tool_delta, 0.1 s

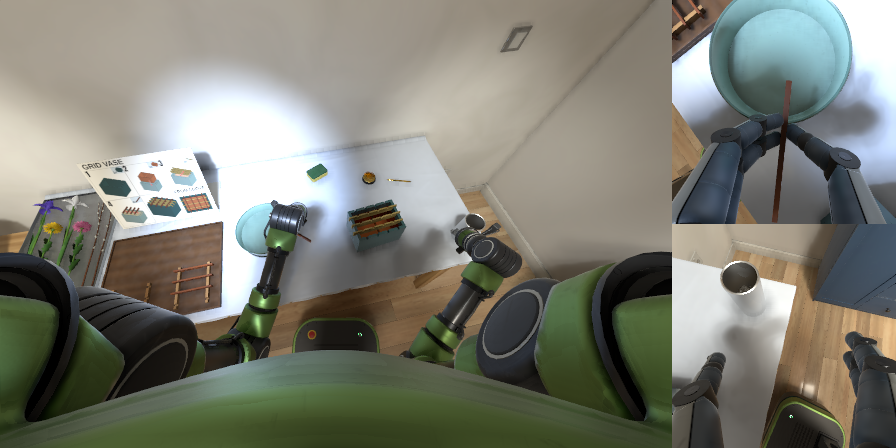R 446 692 285, 49 85 19, 49 -9 -86, 126, tips 0 -75 146, 12 74 147, -12 74 147. L -174 735 382, -35 93 11, 49 8 87, 1, tips 0 9 145, 12 -9 147, -12 -8 147. Base. Camera 909, 0 88 48, 100 0 0

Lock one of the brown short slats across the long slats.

R500500500i500500500m500500500 L457554481495502512499t500488494i500510496m500510496 B500500500
